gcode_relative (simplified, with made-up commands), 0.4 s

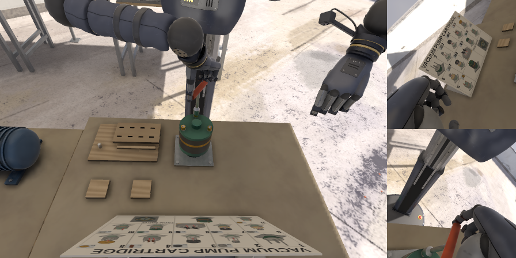R 357 61 1097, 2 3 -100, -97 26 -1, 59, tips 15 -4 124, 15 96 126, 6 45 63, -10 43 56, -22 41 51. L 418 371 1150, 1 -1 -100, -91 42 -1, 15, tips 17 -26 106, 17 -68 108, 7 -44 74, -10 -40 66, -21 -39 59. Base. Camera 865 143 1490, -65 -11 -75, -23 97 6

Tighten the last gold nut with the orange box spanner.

T1 G91 G1 X-0.8 Y0.1 Z-2.4 A0.0 B0.0 C0.0 S44.2
T2 G91 G1 X0.0 Y0.0 Z0.0 A0.0 B0.0 C0.0 S15.2
